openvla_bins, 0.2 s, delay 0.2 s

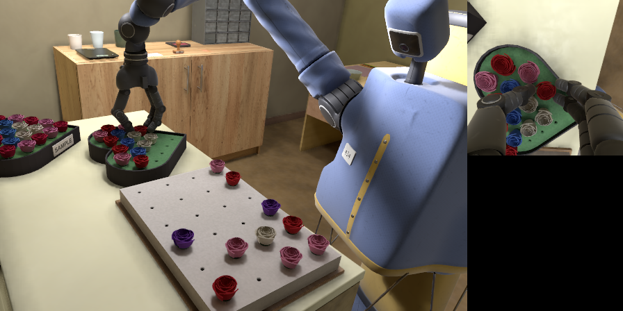R -264 -85 1043, -6 89 46, 79 -23 56, 33, tips 0 -29 177, 15 28 178, -15 26 179. Base. Camera 1256, 8 -89 -44

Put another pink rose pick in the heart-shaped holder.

128 126 127 128 128 128 61 128 128 128 128 128 128 128 128 128 128 128 128
